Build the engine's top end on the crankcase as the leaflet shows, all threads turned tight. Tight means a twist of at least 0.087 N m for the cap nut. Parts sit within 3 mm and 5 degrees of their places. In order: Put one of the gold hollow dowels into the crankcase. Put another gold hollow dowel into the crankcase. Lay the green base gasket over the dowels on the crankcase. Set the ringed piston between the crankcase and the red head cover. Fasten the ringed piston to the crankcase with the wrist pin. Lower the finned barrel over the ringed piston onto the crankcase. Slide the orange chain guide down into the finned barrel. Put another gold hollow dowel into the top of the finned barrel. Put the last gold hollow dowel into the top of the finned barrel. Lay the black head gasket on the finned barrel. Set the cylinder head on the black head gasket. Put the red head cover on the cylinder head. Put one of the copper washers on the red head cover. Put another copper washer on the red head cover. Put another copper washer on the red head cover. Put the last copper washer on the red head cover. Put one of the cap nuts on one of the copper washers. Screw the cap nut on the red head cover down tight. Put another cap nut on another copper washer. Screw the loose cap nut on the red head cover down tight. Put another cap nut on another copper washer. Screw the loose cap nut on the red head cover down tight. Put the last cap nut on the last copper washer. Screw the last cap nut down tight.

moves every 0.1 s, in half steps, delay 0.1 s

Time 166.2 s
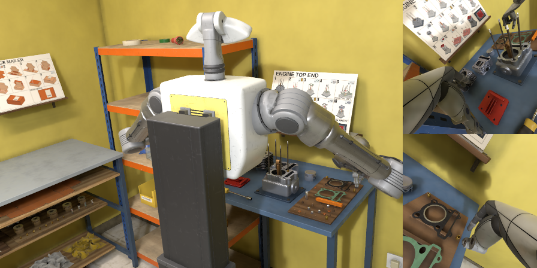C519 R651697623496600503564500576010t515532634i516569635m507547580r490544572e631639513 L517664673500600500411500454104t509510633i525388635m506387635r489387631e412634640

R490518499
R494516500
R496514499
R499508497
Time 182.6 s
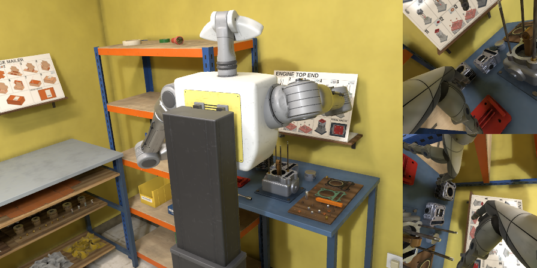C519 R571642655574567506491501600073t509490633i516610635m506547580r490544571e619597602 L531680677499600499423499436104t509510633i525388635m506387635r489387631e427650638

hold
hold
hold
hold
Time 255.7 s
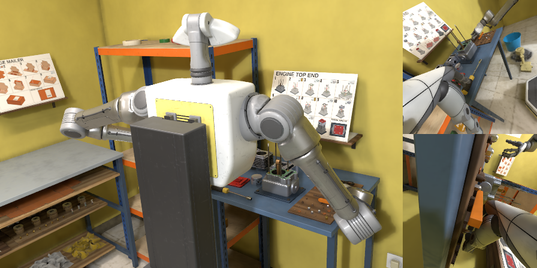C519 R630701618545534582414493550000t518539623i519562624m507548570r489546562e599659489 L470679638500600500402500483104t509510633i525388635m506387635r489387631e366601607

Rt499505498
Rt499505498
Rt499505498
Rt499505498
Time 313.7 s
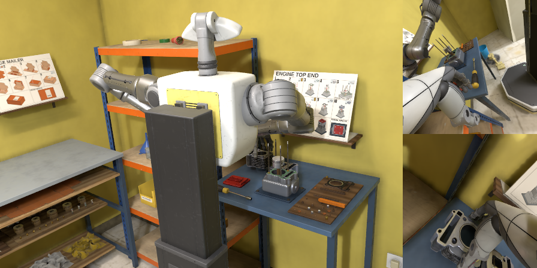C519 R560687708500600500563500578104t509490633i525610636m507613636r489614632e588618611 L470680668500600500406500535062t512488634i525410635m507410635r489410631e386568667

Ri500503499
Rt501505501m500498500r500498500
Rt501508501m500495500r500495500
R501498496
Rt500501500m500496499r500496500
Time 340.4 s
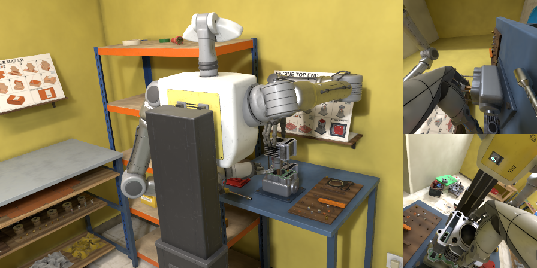C519 R571646641506599492434498424093t510497634i525607636m507605636r490606632e626584594 L552687642570541558429546554074t509510633i516388634m506453581r489457572e417667601

Rt499538499 L513504500
Rt499538499 L510500503
R501492498t499538499 L507498504
R500490500t499538499 L507498504
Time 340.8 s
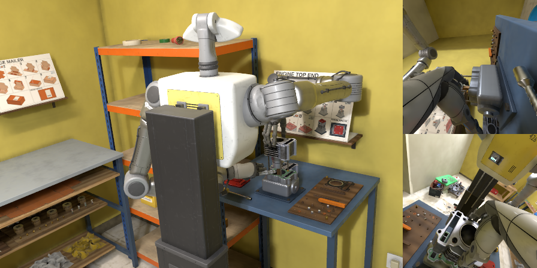C519 R571646641506599492434498425093t510497634i525607636m507605636r490606632e626583594 L554687643570541558429546554074t509510633i516388634m506453581r489457572e419668602

R498490499t499538499 L503496503
R499490497t499538499 L500494500
Rt499538499 L499492497
Rt499538499
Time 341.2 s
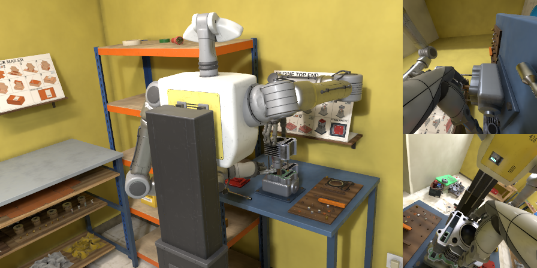C519 R571646641506599492434498424093t510497634i525607636m507605636r489606632e626583594 L555687644570541558429546554074t509510633i516388634m506453581r489457572e420668603

Rt499538499i499490502 L499496497
Rt499538499
Rt499538499
Rt499538499
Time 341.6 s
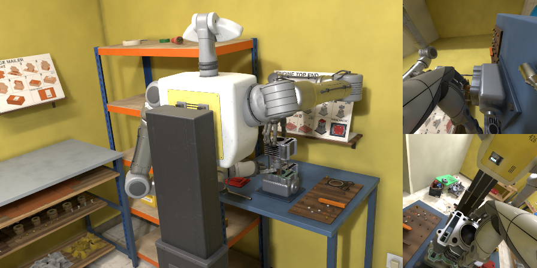C519 R571646641506599492434498424093t510497634i525607636m507605636r489606632e626583594 L555686644570541558429546554074t509510633i516388634m506453581r489457572e420668603

Rt499538499
Rt499538499 L499496497
Rt499538499 L499494497
Rt499538499
Rt499538499
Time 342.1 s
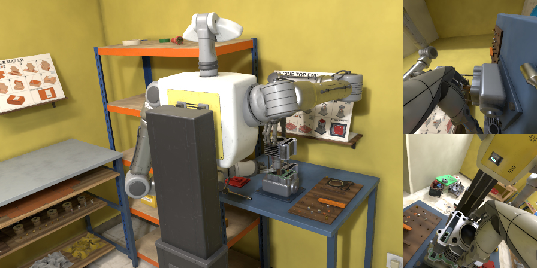C519 R571646641506599492434498424093t510497634i525607636m507605636r489606632e626583594 L555686644570541558429545554074t509510633i517388634m506453581r489457572e420668603

Rt499538499
Rt499538499
Rt499538499
Rt499538499
Rt499538499 Li499499500
R498496499t499538499
Rt499538499
R499498497t499538499
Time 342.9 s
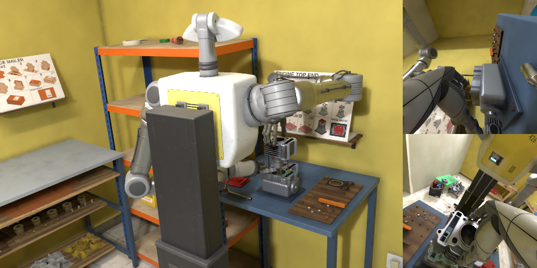C519 R571646641506599492434498424093t510497634i525607636m507605636r490606632e626583594 L555686644570541558429545554073t509510633i517389635m506453581r489457572e420668603

R499498497t499538499 Li499497499
R499500497t499538499
Rt499538499
R499502497t499538499 Li499496498
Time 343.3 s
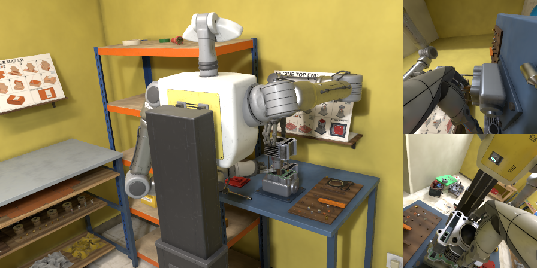C519 R571646641506599492434498425093t510497634i525608636m507605636r489606632e626584594 L555686644570541559429545554073t509510633i517390635m506453581r489457572e420668603

R501504498t499538499 Li499495498
R499494497500500500500t499538499 L499498497500500500500
R499492497t499538499 Li498494498
R498492499503500499500t499538499 Li499497499
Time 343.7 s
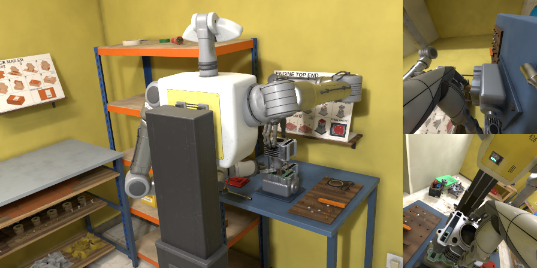C519 R571647641506599491434497425093t510497634i525607636m507606636r489606632e626584595 L555686644570541559429545554074t509510633i516388634m506453581r489457572e420668603

Rt499538499 Li501500500
Rt499538499 L499498497i501502501
Rt499538499
Rt499538499
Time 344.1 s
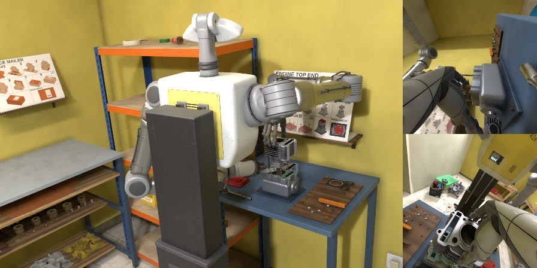C519 R571647641507599492435498424093t510497634i525608636m507606636r489606632e626584595 L555686644570541559429545554074t509510633i516387634m506453581r489457572e420668603

Rt499538499
Rt499538499 L499500497
R499494497t499538499 L499502497
R499496497t499538499
Rt499538499
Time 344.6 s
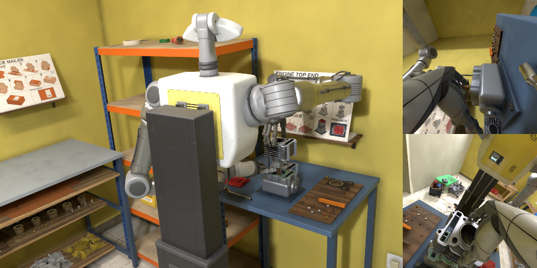C519 R571647641507599492435498424093t510497634i525608636m507606636r489606632e626584594 L555686644570541559429545554074t509510633i516387634m506453581r489457572e420668603

R499496497t499538499m500488499
R499496497t499538499
R499496497t499538499
Rt499538499
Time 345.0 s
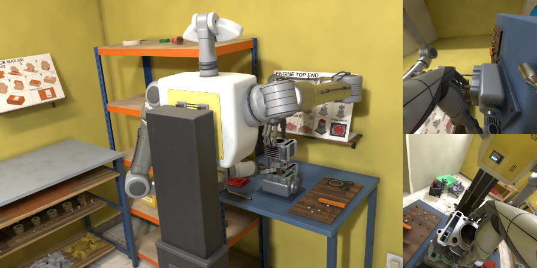C519 R571647641507599492435498424093t510497634i525608636m507606636r489606632e626584594 L555686644570541559429545554074t509510633i516387634m506453581r489457572e420668603

Rt499538499
Rt499538499
Rt499538499
Rt499538499
Rt499538499
Rt499538499
Rt499538499
R498492499t499538499
Rt499538499
Rt499538499
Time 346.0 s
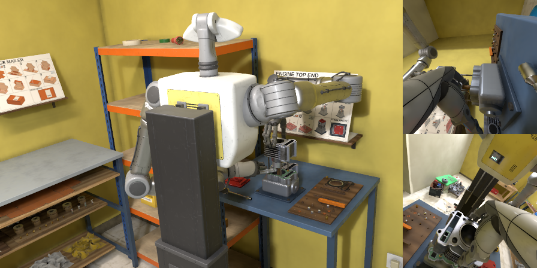C519 R571647641506599492434498424093t510497634i525608636m507606635r489606632e626584595 L555686644570541559429545554074t509510633i516387634m506453581r489457572e420668603

Rt499537499
Rt499538499
Rt499538499 L496498494
Rt499538499 L485498487
Rt499537499 L475496481
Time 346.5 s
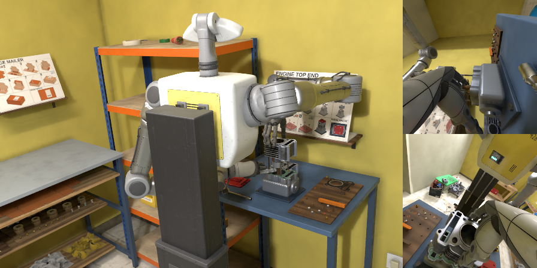C519 R571647641506599492435498424093t510497634i525608636m507606635r489606632e626584595 L555686644570541559429545554074t509510633i516387634m506453581r489457572e420668602

R499494497503500499500t499537499 L465492478500500500500
Rt499537499 L457490484497500503500
Rt499537499 L449488509490500511500
Rt499537499 L440488535486500518500
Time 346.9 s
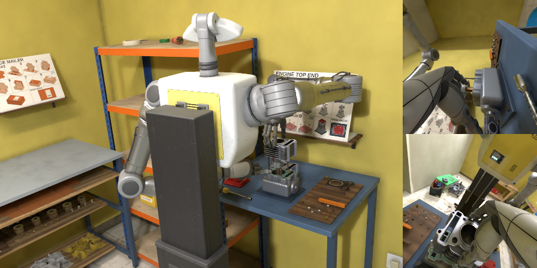C519 R571647641507599493435499424093t510497634i525608636m507606635r489606632e626584594 L546685640569544558428545553074t509510633i516387634m506453581r489457572e410663602

R497496501t499538499 L432488554482500524500
Rt499537499 L428488561476500528500
R498496499t499537499 L425488562476500530500
R499498497t499537499 L426488560476500528500
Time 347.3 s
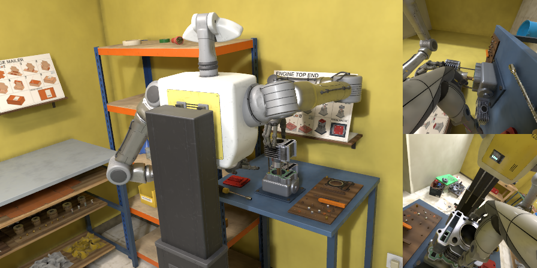C519 R571648641507599492435499424093t510498634i525608636m507606635r490606632e626584595 L532684650560562550421539547074t509510633i516388634m506453581r489457572e399655618

Rt499537499 L425488556476500528500
R501498498t499537499i499490502 L424490551477500531500
Rt499537499 L421490542477500531500
R499498497t499537499 L418490532476500528500
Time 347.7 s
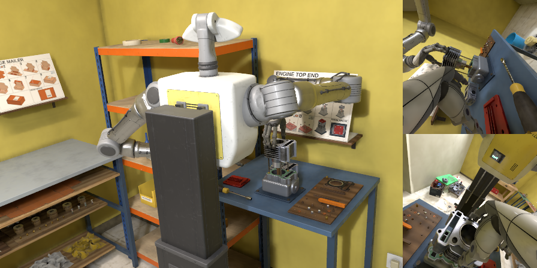C519 R571649641507599492435499424093t510498634i525608636m508606635r490606632e626585594 L513682664542583535413527541074t509510633i516388634m506453581r489457572e385624648

R499498496t499537499 L413490520476500528500
Rt499537499 L410490513477500531500
R499496497t499537499 L410490506477502531500
R499498497t499537499 L409492502476502530500
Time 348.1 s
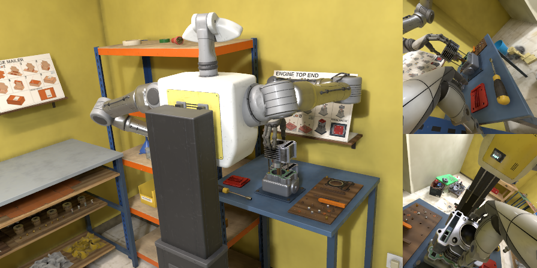C519 R571649641507599492435499424093t510497634i525608636m508606635r490606632e626585594 L493681668523595519408514537074t509510633i516388634m506453581r489457572e383591662

Rt499537499 L411492501476500528500e529368541
R501498496t499537499 L420492501479500525500
Rt499537499 L442494498486500518500
R499496497t499537499 L466496495489500513500
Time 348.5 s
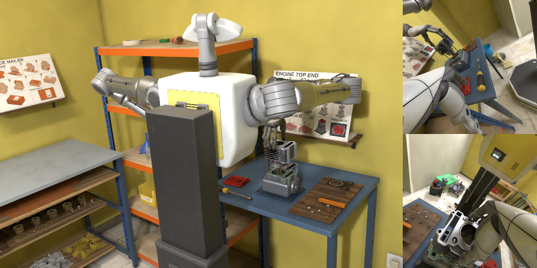C519 R571650641507599492435499424093t510497634i525608636m508606635r490606632e626586594 L474680669504600504406502535074t509510633i516388634m506453581r489457572e387568668

R499498497t499537499 L483498494
Rt499537499
Rt499537499
Rt499537499
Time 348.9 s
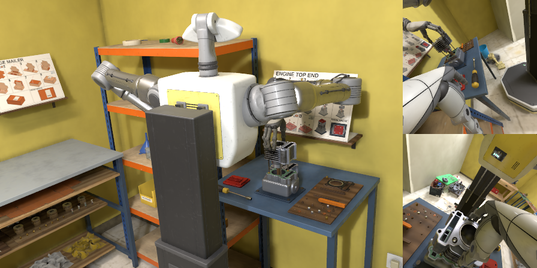C519 R571651641507599492435499424093t510497634i525608636m508606635r490606632e626587594 L470680669500600500406500535074t509510633i516388634m506453581r489457572e388566668

Rt499537499
Rt499537499m499487500
Rt499537499
Rt499537499
Rt499537499 L502498494
Rt499537499
Rt499537499 L502498494
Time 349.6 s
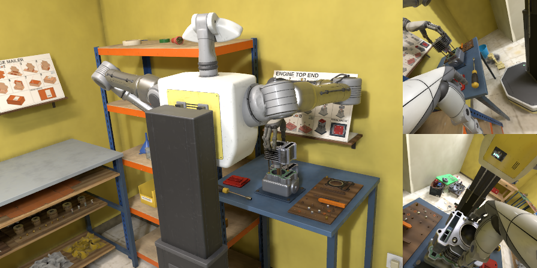C519 R571651641507599492435499424093t510497634i525608636m507606636r490606632e626587594 L470680668500600500406500535074t509510633i516388634m506453581r489457572e388566668

Rt499537499
Rt499537499
Rt499537499
R499498496502500501500t499537499
R501502496t499537499
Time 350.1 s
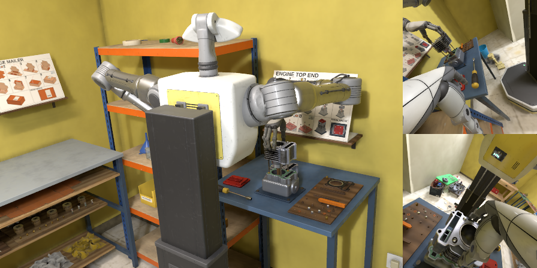C519 R571651641507599493435499424093t510497634i525608636m507606636r489606632e626587594 L470680668500600500406500535074t509510633i516388634m506453581r489457572e388566668

R501504496504500501500t499538499
R501504496t499537499
R501504496504500501500t499537499
R499504496503500503500t499537499
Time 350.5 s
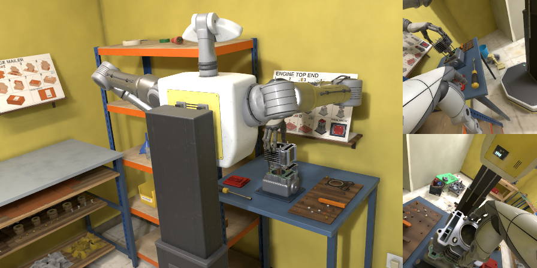C519 R571653641506600494435499424093t510498634i525608636m507606636r489606632e627588593 L470680668500600500406500535074t509510633i516388634m506453581r489457572e388566668

R499504497503500503500t499537499
R501504498504500501500t499537499
R501504496506500502500t499537499
R499504496t499537499
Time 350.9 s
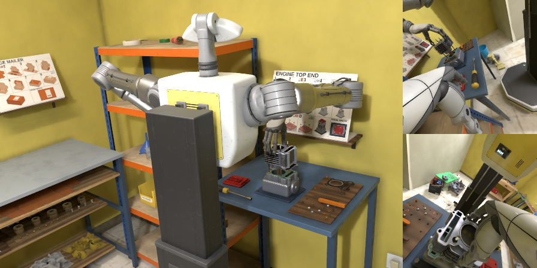C519 R571656641504600495435499424093t510498634i525608636m507606636r489606632e627590592 L470680668500600500406500535074t509510633i516388634m506453581r489457572e388566668

R501504498504500501500t499537499
R501508498503500503500t499537499
R501506496t498537499
R501504496506500502500t498537499
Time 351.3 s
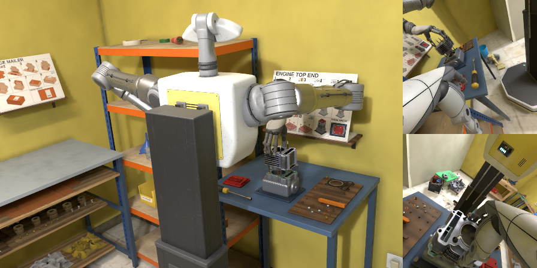C519 R571658641502600497435499424093t510497634i525608636m507606636r489606632e627592591 L470680668500600500406500535074t509510633i516388634m506453581r489457572e388566668

R499504497t498537499
R499506497506500502500t498537499
R501508496t498537499i500490502
R501506496504500501500t498537499
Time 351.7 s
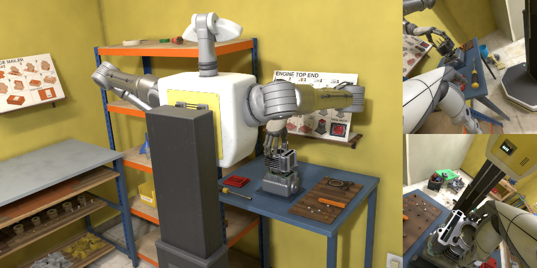C519 R571660641501600499435500424093t510497634i525608636m507606636r489606632e628594590 L470680668500600500406500535074t509510633i516388634m506453581r489457572e388566668

R499506497t498537499
R499504497t498537499e500498500
R501502496t498537499e499498502
Rt498537499
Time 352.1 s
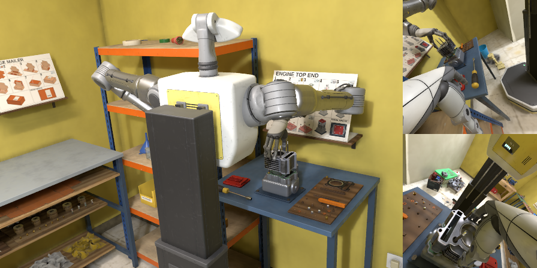C519 R571662641500600499435499424093t510497634i525608636m507606636r490606632e628595590 L470680668500600500406500535074t509510633i516388634m506453581r489457572e388566668

R499498497t498537499
R499500497t498537499
Rt498537499
R501500498t498537499
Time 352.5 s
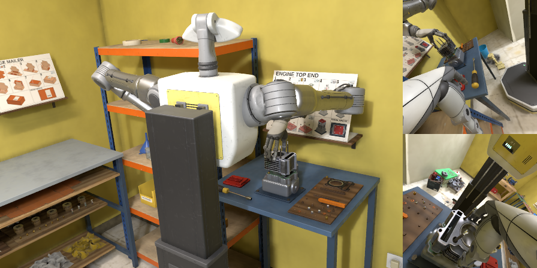C519 R571663641500600499435499424093t510497634i525608636m507606636r490606632e628595590 L470680668500600500406500535074t509510633i516388634m506453581r489457572e388566668

R499494496502500501500t498537499
Rt498537499r499493501
R501494498503500499500t498538499m500488499
Rt498538499
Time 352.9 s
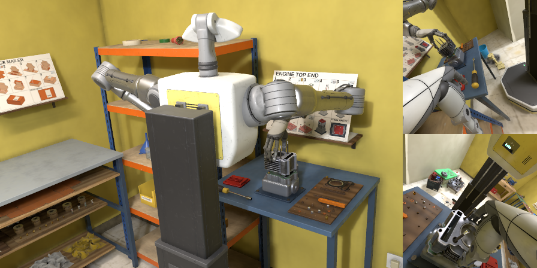C519 R571663641500600499435499424093t510497634i525608636m507606636r489606632e628595590 L470680668500600500406500535074t509510633i516388634m506453581r489457572e388566668

Rt498537499
Rt498537499
Rt498537499
R499490496t498537499
R499486496502500501500t498537499r500494501
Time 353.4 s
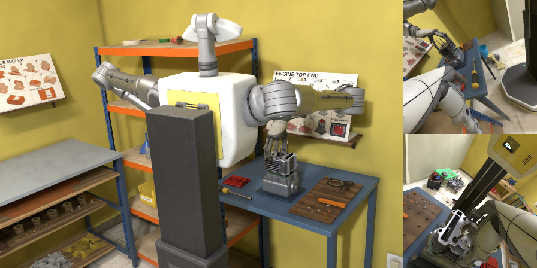C519 R571663641500600499435499424093t510497634i525608636m507606635r489606632e628595590 L470680668500600500406500535074t509510633i516388634m506453581r489457572e388566668

Rt498537499
R501488496t498537499
R501492496500500500500t498537499
Rt498537499
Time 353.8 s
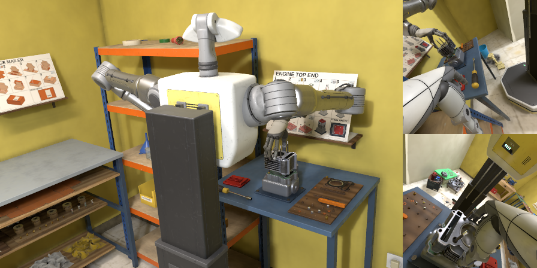C519 R571662641500600498435498424093t510497634i525608636m507606635r489606632e628595590 L470680668500600500406500535074t509510633i516388634m506453581r489457572e388566668

R501492498500500500500t498537499
Rt498537499
R501492498499500502500t498537499
Rt498537499
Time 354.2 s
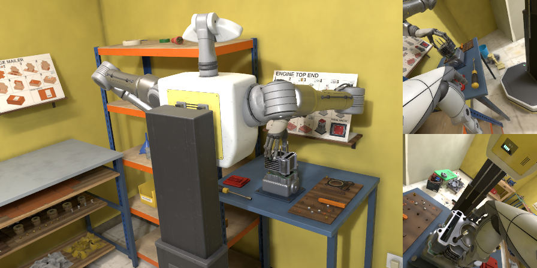C519 R571662641499600497435497424093t510497634i525608636m507606635r489606632e627595590 L470680668500600500406500535074t509510633i516388634m506453581r489457572e388566668

Rt498537499i499491502
R499496497t498537499
R499498497t498537499
R499498497t498537499
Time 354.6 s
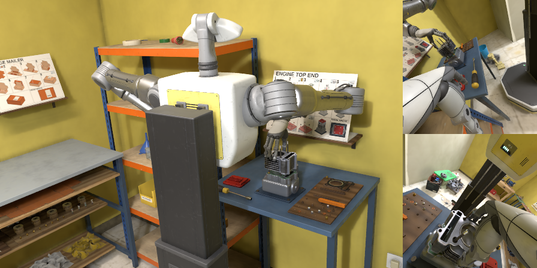C519 R571662641499600497435497424093t510498634i525608636m507606635r489606632e627595590 L470680668500600500406500535074t509510633i516388634m506453581r489457572e388566668

R501498498t498537499m499487500
R501498496t498537499
R499498496t498537499
R499498497t497537499r501494501
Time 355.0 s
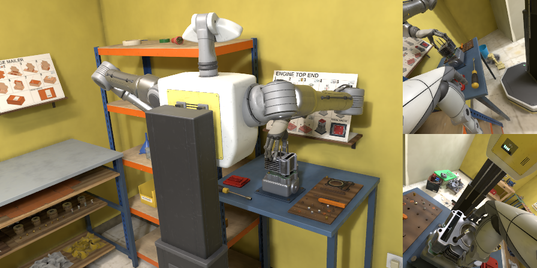C519 R571663641499600497435497424093t510498634i525608636m507606635r489606632e627596590 L470680668500600500406500535074t509510633i516388634m506453581r489457572e388566668

R501500498t497537499
R501502498t497537499
R501494498t497537499r500494501
Rt497537499
Rt497537499
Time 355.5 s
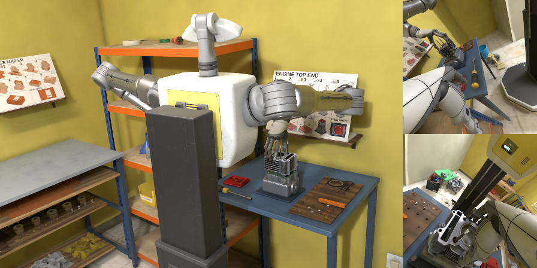C519 R572663641499600497435497424093t510498634i525608636m507606636r489607632e627596590 L470680668500600500406500535074t509510633i516388634m506453581r489457572e388567668

Rt497536498
Rt497536498
Rt497536498
Rt497536499
R499492497t497536499
R499490497t497536499
R499490497t497537499
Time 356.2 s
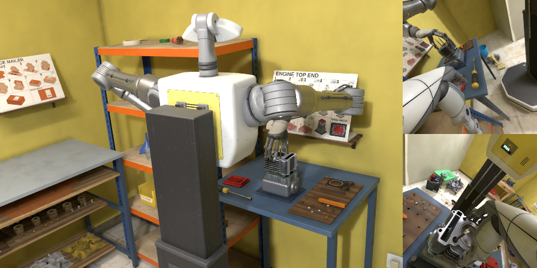C519 R572663641499600497435497424093t510498634i525608636m507606636r489607632e627596590 L470680668500600500406500535074t509510633i516388634m506453581r489457572e388566668

R499490497t497537498
R499490497500500500500t497536498
Rt497536498
R501494498498502499500t497536498
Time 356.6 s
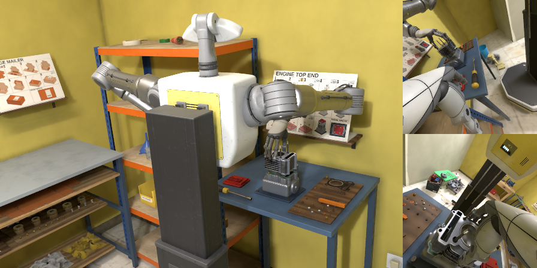C519 R571662641499600497435497424093t510498634i525608636m507606636r489607632e627595591 L470680668500600500406500535074t509510633i516388634m506453581r489457572e388566668

R501494498t496536498
Rt496536499
R499492497500500500500t496536499
Rt496536499
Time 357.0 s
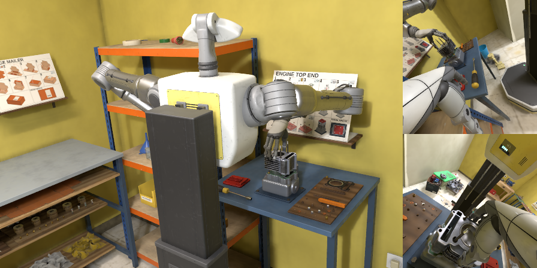C519 R571662641499600495434496425093t510498634i525608636m507606636r489607632e627595591 L470680668500600500406500535074t509510633i516388634m506453581r489457572e388566668

R499494497498500499500t496536498
Rt496537498
Rt496537498
R499492496500500500500t496536499
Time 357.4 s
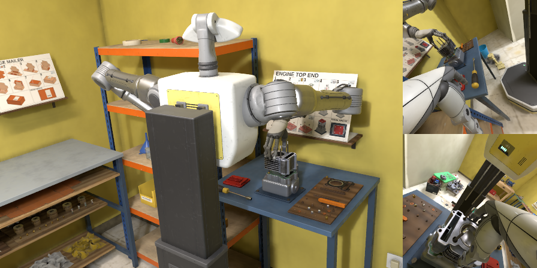C519 R571662641500600494435495425093t510498634i525608636m507606636r489607632e626595592 L470680668500600500406500535074t509510633i516388634m506453581r489457572e388566668

Rt496536498
R501492498500500500500t496536499
R501494498498500499500t496537499i500491502m500486500
R499494497t496536498
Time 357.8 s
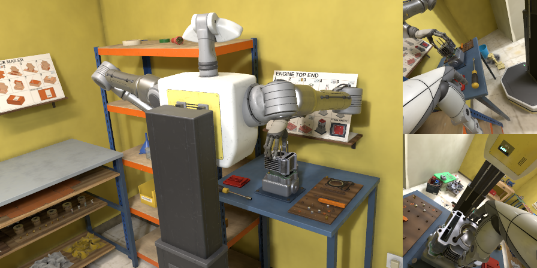C519 R572662641500600493435495424093t510498634i525608636m507606636r489607632e626595592 L470680668500600500406500535074t509510633i516388634m506453581r489457572e388566668

Rt496536498
Rt496536498
Rt496536498r500494501
Rt496536498
R499492497500500500500t496536498
Rt496536498
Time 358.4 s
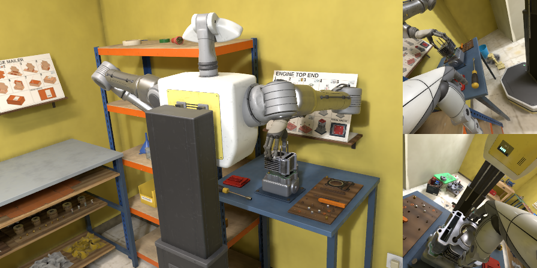C519 R571662641501600493435495424093t510498634i525608636m507607636r489607632e626595593 L470680668500600500406500535074t509510633i516388634m506453581r489457572e388566668

Rt496536498
Rt496536498
R501494496t496536498
Rt496536498
Rt496536498
Rt496536498
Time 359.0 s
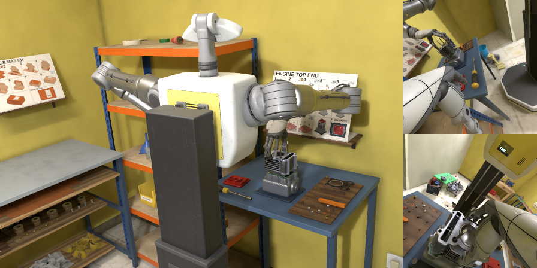C519 R572662641500600492435495424093t510498634i525608636m507607636r489607632e626595593 L470680668500600500406500535074t509510633i516388634m506453581r489457572e388566668

Rt495536498
Rt495536498
Rt495536498
Rt495536498
Rt495536498
Rt495536498r500494501
R501494496498500499500t495536498
Rt495536498
R501492498499500497500t495536498
R499492497499500497500t495536498
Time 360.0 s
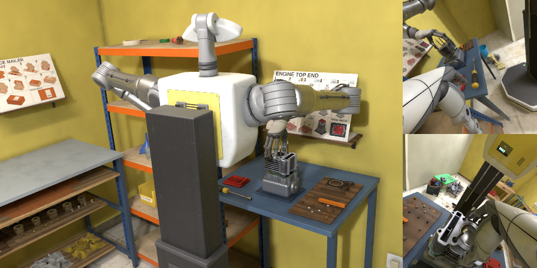C519 R572662641501600491435494425093t510498634i525608636m507607636r489607632e625595593 L470680668500600500406500535074t509510633i516388634m506453581r489457572e388566668

Rt495536498
Rt495536498
Rt495536498
Rt495536498
Rt495536498
R501494498500500500500t495536498
R501492498498500499500t495536498
